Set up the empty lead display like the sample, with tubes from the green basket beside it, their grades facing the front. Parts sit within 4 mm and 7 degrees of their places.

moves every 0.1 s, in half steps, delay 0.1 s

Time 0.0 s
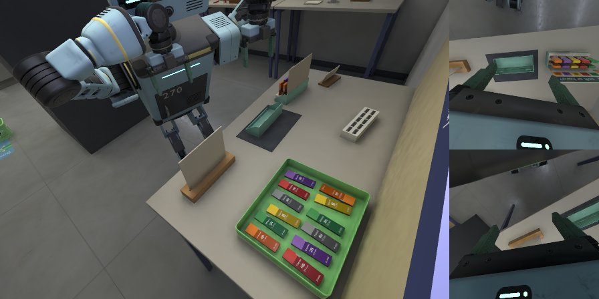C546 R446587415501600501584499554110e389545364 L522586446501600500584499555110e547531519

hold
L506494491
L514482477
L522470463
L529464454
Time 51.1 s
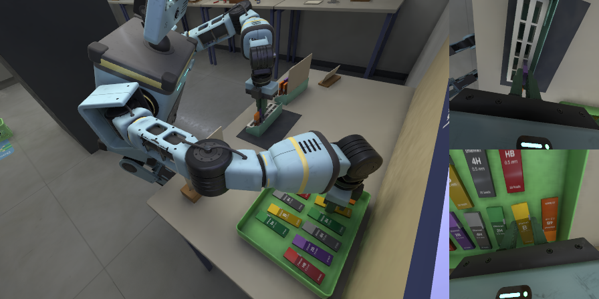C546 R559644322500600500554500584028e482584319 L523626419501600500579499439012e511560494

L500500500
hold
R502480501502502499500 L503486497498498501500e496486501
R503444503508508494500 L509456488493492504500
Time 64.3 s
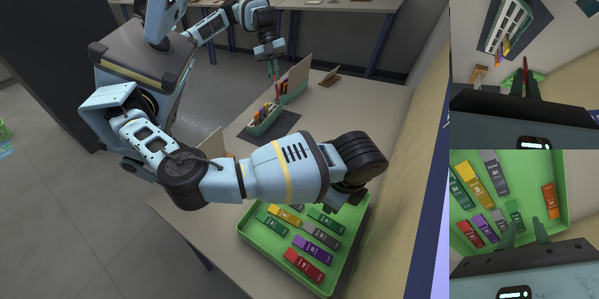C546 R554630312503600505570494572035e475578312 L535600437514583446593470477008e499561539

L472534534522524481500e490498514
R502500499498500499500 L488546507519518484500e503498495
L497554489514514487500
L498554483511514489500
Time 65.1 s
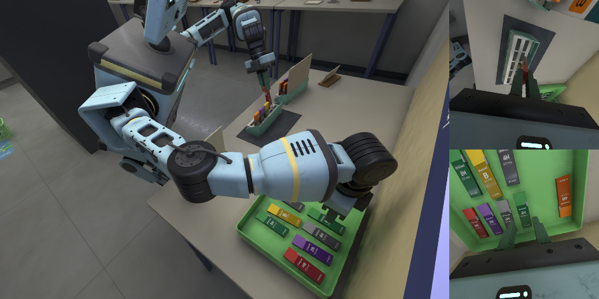C546 R553630310500600500568500573035e476578313 L530615441520590460578461451008e501562537

hold
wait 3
R500530500 L500508500502500501500
R501558498 L499518502
R501564498 L500520500
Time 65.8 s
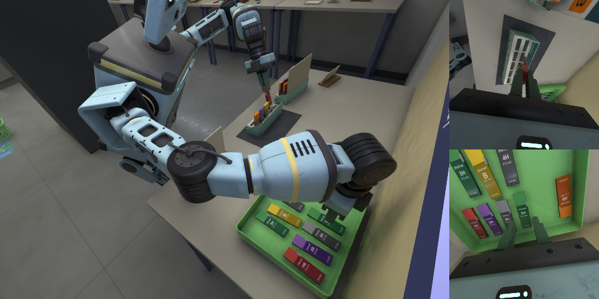C546 R553636310500600500568500573035e476581313 L530616441520590461578462451008e502563537

R500550500 L499516502
R499532502 L499506504
R500514500 L501500504502500501500
R500504500 L507498496514502508500
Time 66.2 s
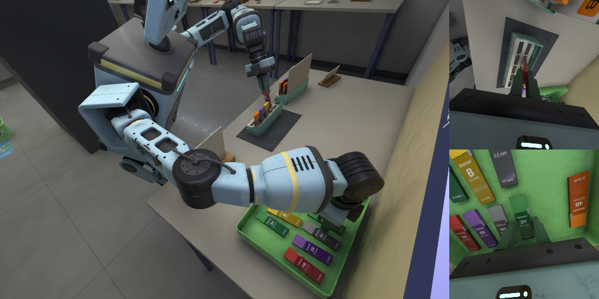C546 R553644310500600500568500573035e476584313 L530618441519590461578462451008e502564537

R500500500500500500493 L512500485527506515500
L513504474533506517500e529470413
R500500500500500500493 L511510474535504516500
R500500500500500500493 L508520477536504512500
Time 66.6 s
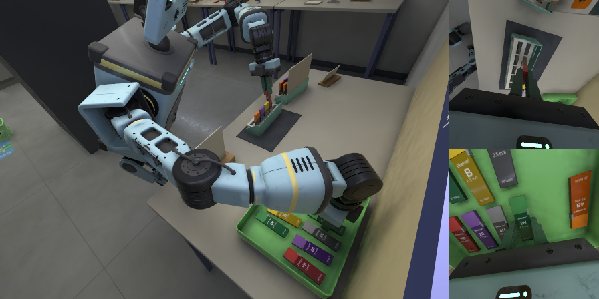C546 R554644310500600500568500573029e476584313 L532619438508597479580481443008e507559521

L506528479533502509500
L504528485524500504500
L503522490514500502500
L501514498
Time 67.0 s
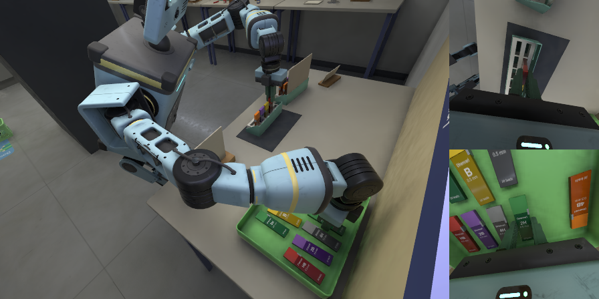C546 R553644310500600500568500573028e477584313 L534625434502600500579499439008e511560506

hold
L500500500
hold
L500500500500500500505
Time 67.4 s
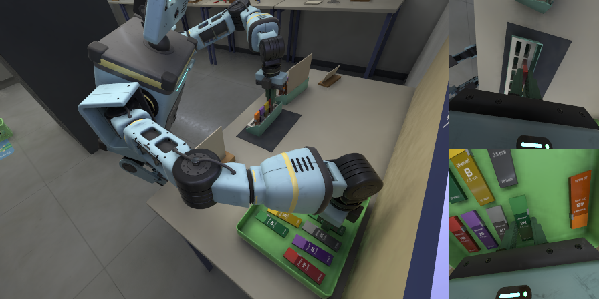C546 R553644310500600500568500573028e477584313 L534625434502600501579499439008e511560506

hold
hold
hold
R500494500 L501496498
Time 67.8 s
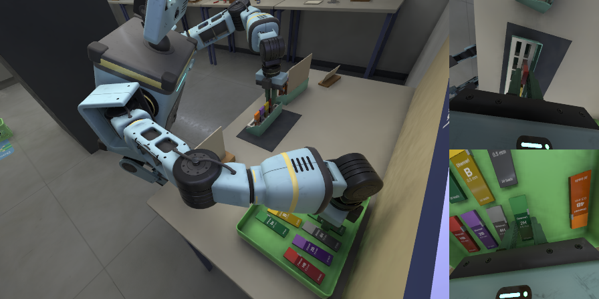C546 R553644310500600500568500573028e477584313 L533625434502600501579499439013e511560506

R501466502505504495500 L505472489495494503500
R503434505511510490500 L509448475486486507500
R506422518521518483500 L516452457475474510500e499494498
R509426536531524475500 L524472440467464514500
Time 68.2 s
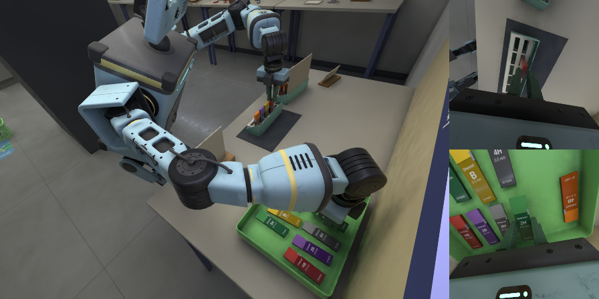C546 R554632312508599508573489568028e473581309 L536617428498600490586497448013e510559506

R512446555534528472500 L529482431462460517500
R514464572537528470500 L531482430460458516505
R515474585537528470500e451510466 L531478432460456516500
R515474585537530469500 L531478432460458516500e505522497
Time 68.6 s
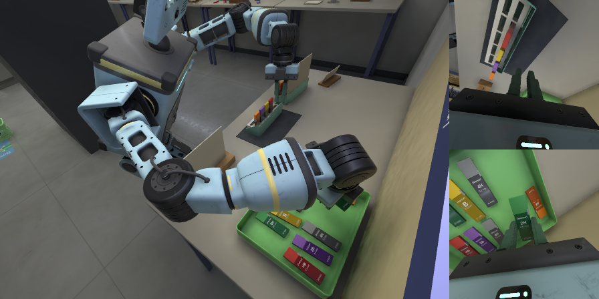C546 R557623326532590529579457544028e463581302 L542613414494592462598497479018e512565504

R515472585537530469500 L531478432460458516500
R513472582537528470500 L533478432460458516500
R516474581537528470500 L535478433460458516500
R514472578537528470500 L536476435460458516500
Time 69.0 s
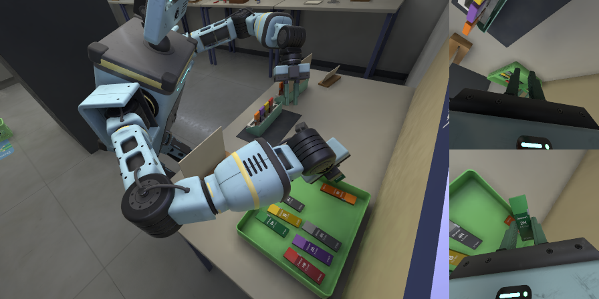C546 R560618342555573540574435517028e455585297 L548609401499579438600506506018e514570502

R513472574534528472500 L533476438463462515500e504514486
R512474565532526473500 L531478444467464514500
R510476563530524475500e501528502 L530480448468464512500
R509478558528522479500e510550509 L530484450468466512500
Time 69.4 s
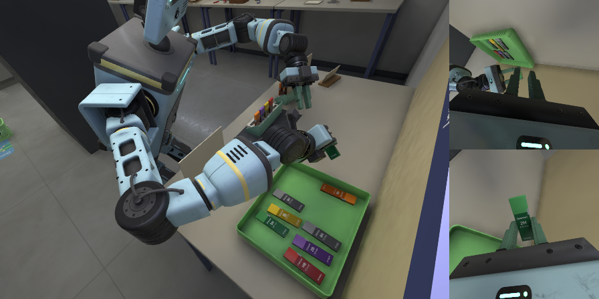C546 R563612359578546542557420482028e453589296 L557604387514558420592523533018e514572499

R508480548524518481500e511556511 L528488449472472511500
R506488524514510487500 L522504450484482506500
R503494505505504495500 L514514454493492502500
L508514471
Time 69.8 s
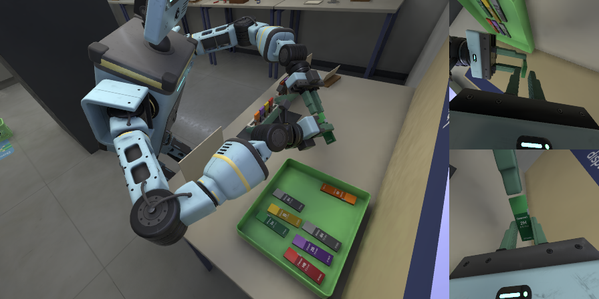C546 R564609366585534540547418468028e455596298 L561604376523548415585533541018e514574491

L505506489500500500493
L501500498
L500500500500500500495
hold
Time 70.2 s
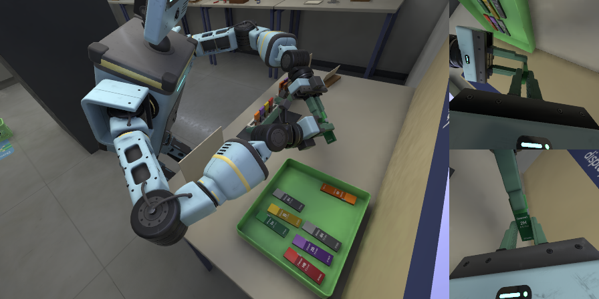C546 R564609366585534540548418468028e455596298 L562605375523548415585533541009e514575489

L500500500500500500497
hold
R500502500500500500510
hold
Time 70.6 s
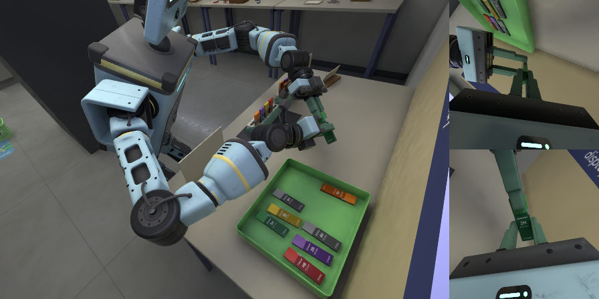C546 R564609366585534540547418468030e455596298 L562605374523548415585533541008e514575489

R500500500
hold
R496498499 L502502501
R483494493 L509504505
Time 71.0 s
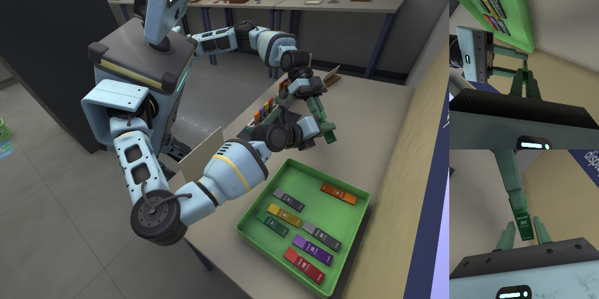C546 R563609365585534540548418468038e455596298 L562605375523548415585533541008e514576489

R478496482498502506500 L510504517503502497500
R490510468496510524500 L495498550511512489500
R504526455494516540500 L480492582520522480500e499478572
R509534453494518546500 L474492597523526477500e494472583
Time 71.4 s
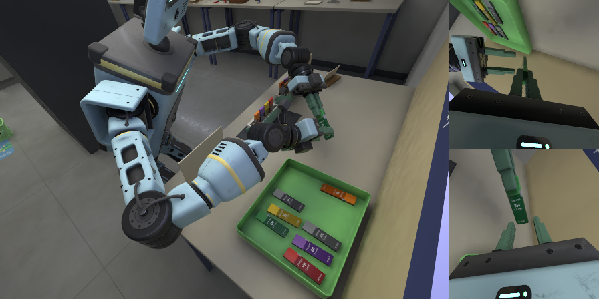C546 R562612358580552532560428466038e454592297 L561604387519554418591521535008e514574498

R507536450493520548500 L470492596525526478500
R508534448491520549500 L469492593525528478500
R506536448491520549540 L468494595525528478500
R505530450493520548540e523490514 L468492595525528478500e481478572
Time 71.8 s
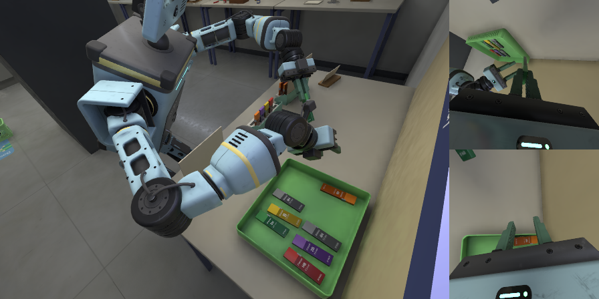C546 R563619346559578518577451459045e461587301 L554602408514565425598500518008e512570515

R503530449493520548540e549484532 L468492595525528478500e476474566
R504530447491520549540 L465494592525526478500
R503528449491520549537 L465492592525526476500
R501530451491518549500 L465494592527528476500
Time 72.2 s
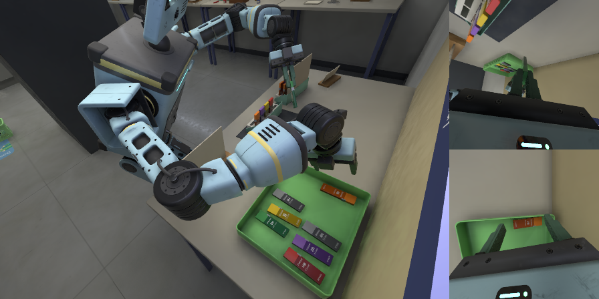C546 R564625337533594508583475450095e473584309 L547601425512575435599483500008e506566529

R503526451491518547500 L465494592527528478500e466480559
R501522457493518542500 L464494588524526480500
R501518465493516533500 L466498582522526479500
R499510479495508519500 L469508570523526477500
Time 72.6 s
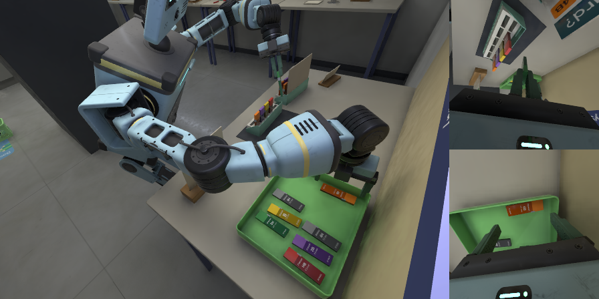C546 R564630328503600501581498441103e485582323 L540600444514583446592470477008e499563542

L472522557524524480500
L483540524521520483500e494498509
L493554496516518486500e509504490
L498558483514516487500e515506483
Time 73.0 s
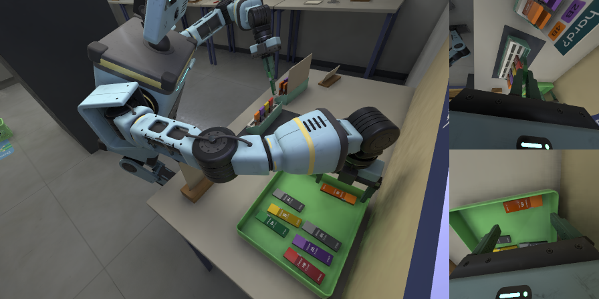C546 R564630327500600500580500440103e487582325 L536609450518589458581462456008e497563544

L500550485511512490500
L498528491506506493500
L499510498
R500500500 L500502500500500500500
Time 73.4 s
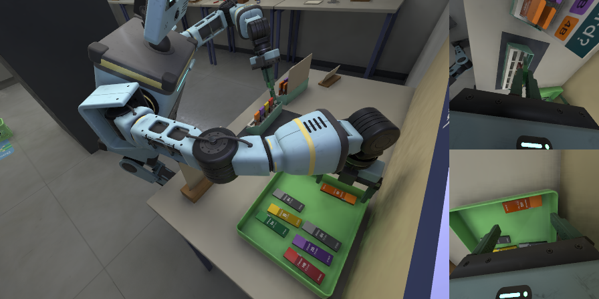C546 R564630327500600499580499440103e487582325 L536615448520590461578461451008e499565542

L500500500
hold
hold
hold
R505510505502502501500 L499508502500498500500
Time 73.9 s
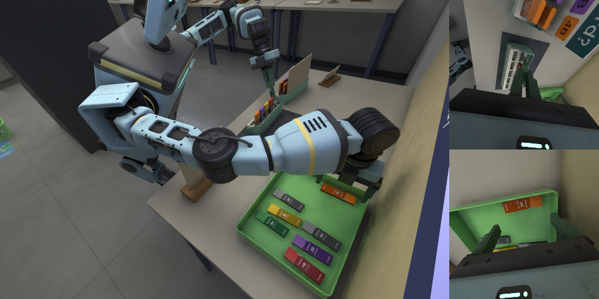C546 R564630327500600499580499440103e487582325 L536615448520590461578461451008e499565542

R508520510 L499516504501498498500
R511526513 L498520506
R511528513 L499514504
R509530513 L499506504
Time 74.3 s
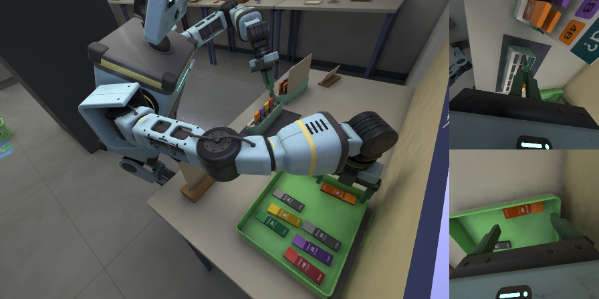C546 R566635329500600500580500439103e489584328 L535618449521590461578461451008e499566543

R506530508 L501500504502500501500
R503530505500502500500 L505500495514502508500
R503526503 L511500482527504515500
R502522501 L513504474533506517500
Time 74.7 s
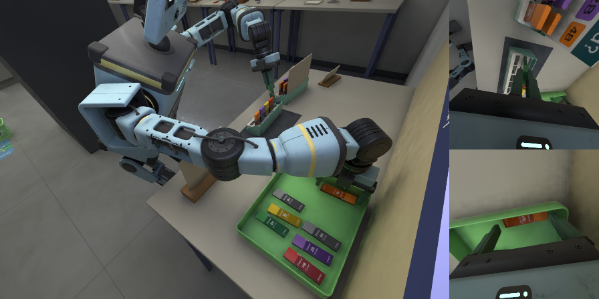C546 R567642330500600500579500439103e489587330 L537618447513595473580473446008e502564536

R500518500 L514510473535506516500e535474406
R500512500 L509520475536504514500e529478406
R500508500 L506526479533502509500
L504528486524500504500
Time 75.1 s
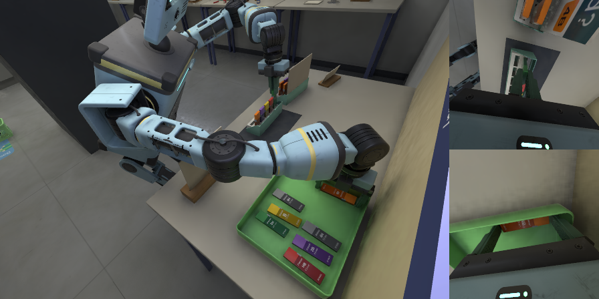C546 R567644331500600500579500439103e490589330 L538622442504600495580494440008e509560517

R500502500500500500493 L502524492514500502500
L502514499
R500502500499500502493 L502504499
R500502500499500502493
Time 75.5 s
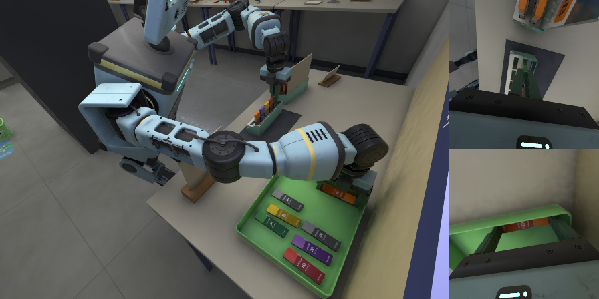C546 R567644330500600500579500439095e490589330 L539625441503600501580498440008e510561512

hold
hold
R498502499502500501493 L500500500
R493500494502500501504
R487498488
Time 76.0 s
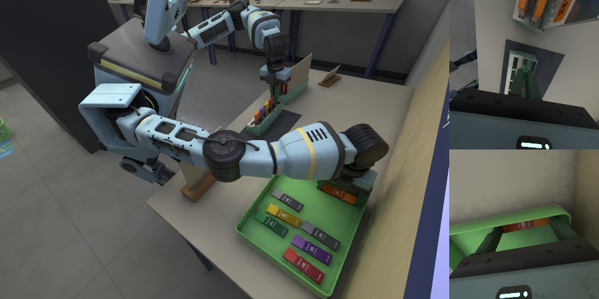C546 R567644330500600500579500439094e489589329 L539625441503600501580498439008e510561512

R480498480
R477498477
R483502485
R493502494
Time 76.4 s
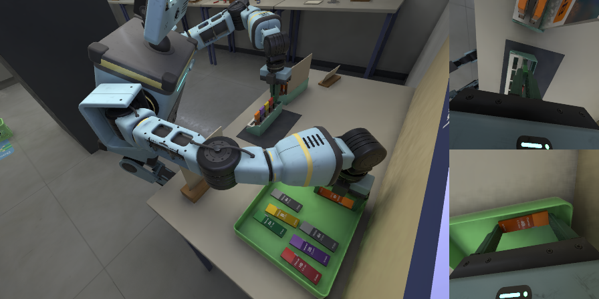C546 R562644326500600500579500439094e485589323 L539625441503600501580498439008e510561512

R499502498
R499502498500500500510
R498502499500500500509
R500502500
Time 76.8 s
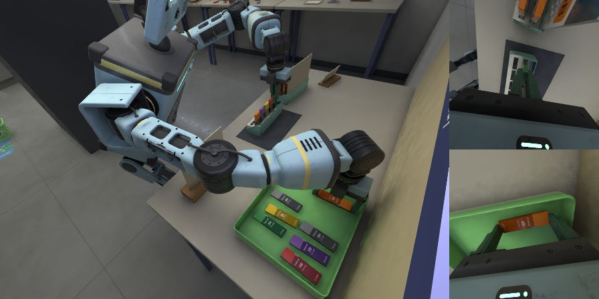C546 R562644326500600500579500439105e485589323 L539625441503600501580498440008e510561512

hold
R500496500499498502493
R500468500499494502500
R502442501500486500493
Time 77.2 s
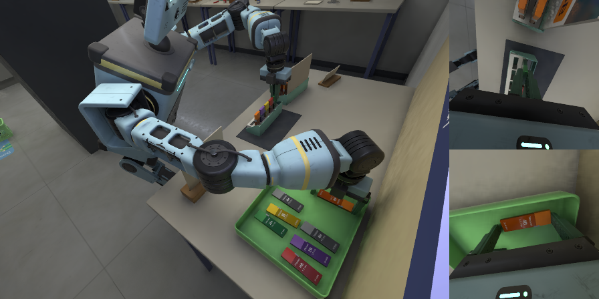C546 R562644326499600500580500440097e485588323 L539625441503600501580498439008e510561512

R499446502501468498500
R499472504500450500493
R499488502500442500500
R499492502502440501493
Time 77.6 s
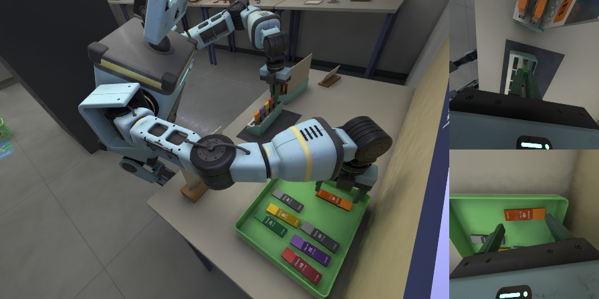C546 R562634326500600500595500469084e485584323 L539625441503600501580498439008e510561512

R499492502502440501500
R499492502500440500493
R499492502500440500500
R499494502500438500493
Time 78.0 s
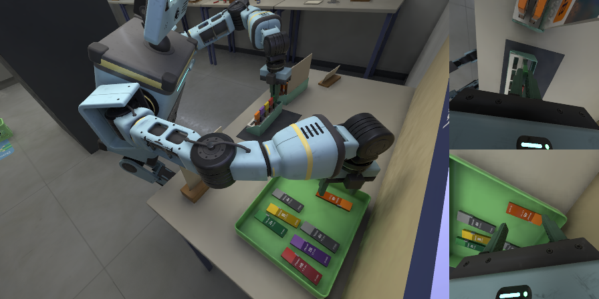C546 R562633327500600500600500508070e485583323 L539625441503600501580498439008e510561512

R499494502500440500500
R499494502500440500493
R499494502500440500500
R499496502502440501493
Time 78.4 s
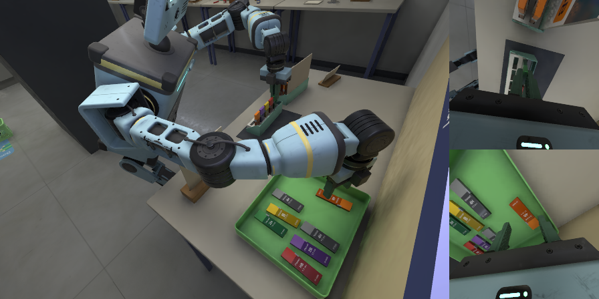C546 R562631327500600500586500552056e485583323 L539625441503600501580498439008e510561512

R499496502502448501500
R499496502500458500493
R500498500500476500500
R500500500500492500496
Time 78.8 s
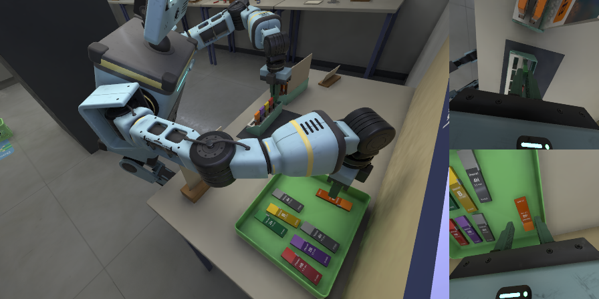C546 R562630328500600500562501578042e485582323 L539625441503600501580498439008e510561512

hold
hold
hold
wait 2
R502530499
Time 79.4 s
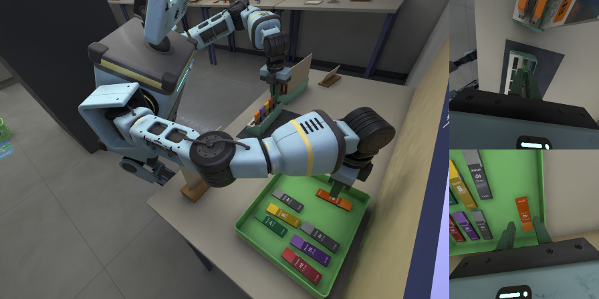C546 R562630328500600500561500579038e485582323 L539625441503600501580498439008e510561512

R502558499501502498500
R502564499
R501550498
R500532500
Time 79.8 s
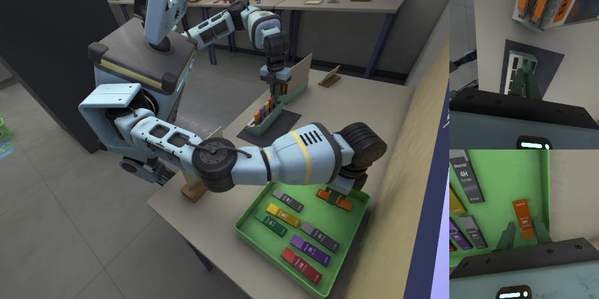C546 R562642327500600500562500579038e485588323 L539625441503600501580498439008e510561512

R500514500
R500504500
hold
R500500500
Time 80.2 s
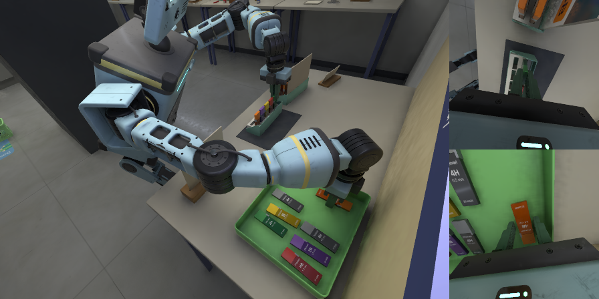C546 R562644327500600500562500579038e485589323 L539625441503600501580498439008e510561512

R500500500500500500493
hold
hold
R500500500500500500493
hold
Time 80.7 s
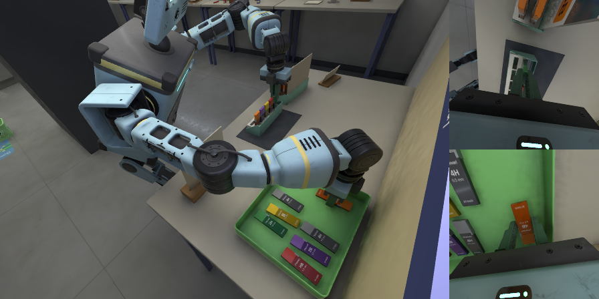C546 R562644327500600500562500579029e485589323 L539625441503600501580498439008e510561512

hold
hold
R500500500500500500493
R500500500500500500504
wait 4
L500500500500500500505
hold
hold
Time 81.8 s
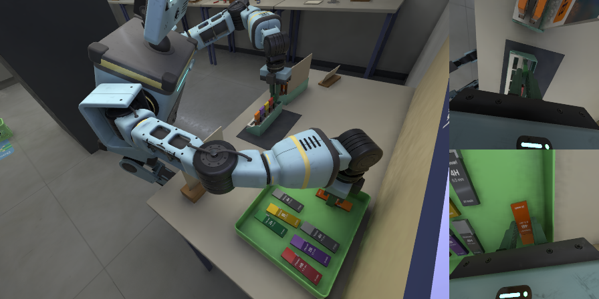C546 R562644327500600500562500579028e485589323 L539625441503600501580498439013e510561512

hold
R500480500499498498500 L500488500
R502448499498492493500 L500468500499498502500
R500424506494482484500 L501454490498492506500
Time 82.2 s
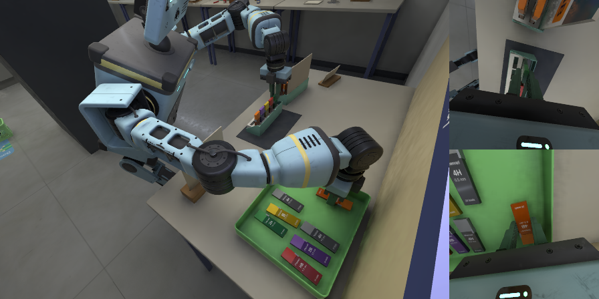C546 R562639327503600499560499580028e484587321 L539622441503600500580498440013e510560512

R496420522488472474500e462462455 L502458476496482514500
R488434544485466469500 L505464464495474519500
R478458569485466469500 L506470462494470523500
R471476585485466469500 L505472460492470523511
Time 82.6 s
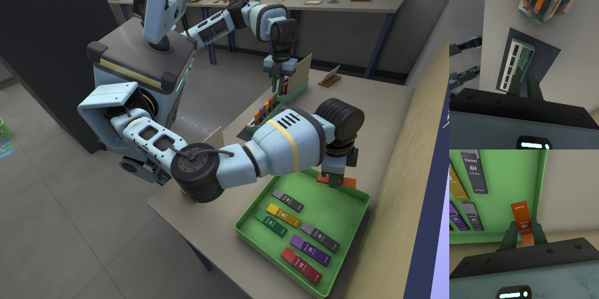C546 R560626336525597492539497592028e475581312 L540614435490599496589507455013e511559505

R471476594486466467500 L506472460492470521500e502498461
R469476593487466470500 L506470460492470521500
R469476593487466470500 L506470460492470523500
R469476593485466469500 L507470458492470523500
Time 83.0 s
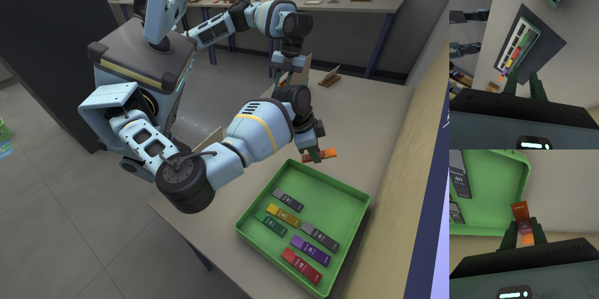C546 R553620356549587492515501599028e471581308 L541607426476596486595520475024e511560497

R468476595485466469500 L507472458494470523500
R468476595487466470500e510494509 L506472460494470521500
R468476595487466470500e513490512 L506470460492468521500
R468474595485466469500 L507468458492470523500
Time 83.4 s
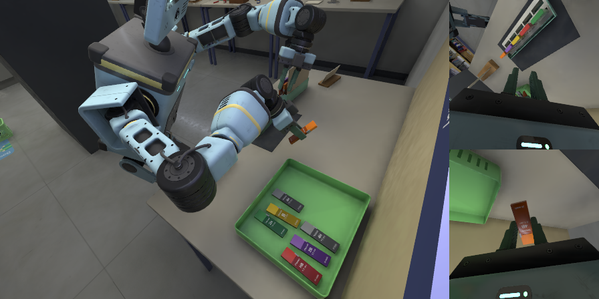C546 R546615377569572498491511599028e473580309 L543601417465590474593536495024e511562489

R468474597485466469500 L509468459492470523500
R468480591487466470500 L508478461492472521500
R469476587489468472500 L507476467493476517500
R476480566491476479500 L504482478497484512500
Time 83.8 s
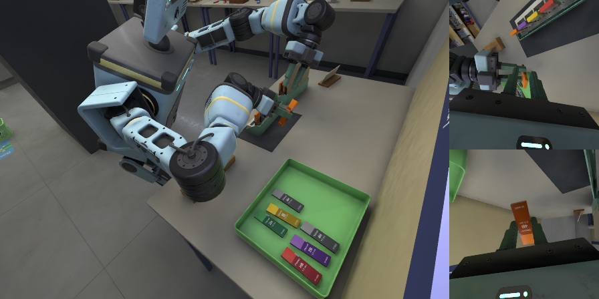C546 R539610397582556511471525592028e479579315 L544595409458582461586550511024e511563481

R489490532 L503492490
R498498506499498498500
hold
hold
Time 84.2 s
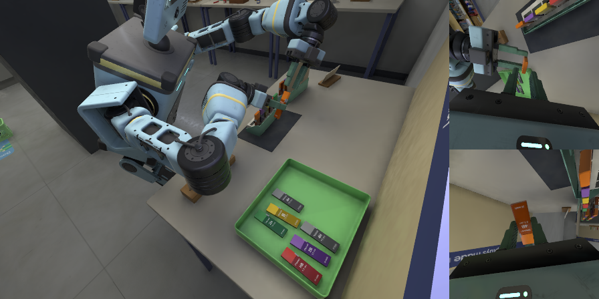C546 R538609401584552514468529590028e480579317 L545594408457581460585551514024e510563479

hold
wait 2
L491516495500498500496
L483530493499496502500
L482532491
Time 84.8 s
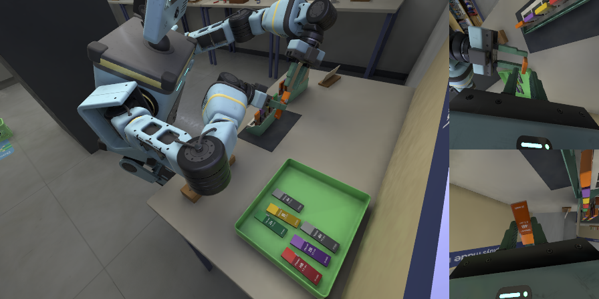C546 R538609401584552513468529590028e480579317 L543597407458581459584552515020e511565482

L486526490e504506509
L490516491
L495508495500500500493
R499500502
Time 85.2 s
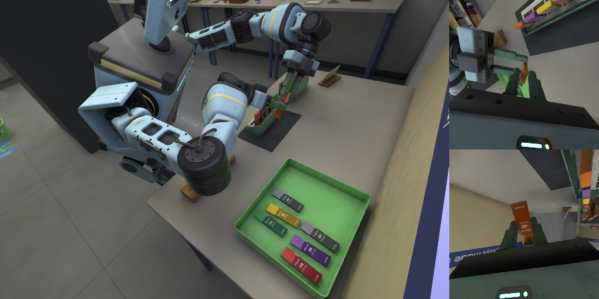C546 R538609401584552513468529590028e480579317 L541601405457581459584552515014e512566484

L500502500500500500495
hold
L500500500500500500497
hold
